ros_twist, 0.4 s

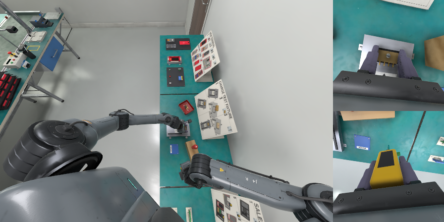R 224 -87 262, 0 0 -100, -44 -90 0, 46. L 477 69 48, 36 -37 -86, -72 -70 0, 43. Base. Camera 203 39 971, 28 26 -92, 67 -74 0

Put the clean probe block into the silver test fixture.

right_twist: {linear: {x: 0.000, y: 0.000, z: 0.000}, angular: {x: 0.00, y: 0.00, z: 0.00}}
right_gripper: {position: 0.036}
left_twist: {linear: {x: 0.000, y: 0.000, z: 0.000}, angular: {x: 0.00, y: 0.00, z: 0.00}}
left_gripper: {position: 0.062}
cmd_vel: {linear: {x: 0.000, y: 0.000}, angular: {z: 0.000}}
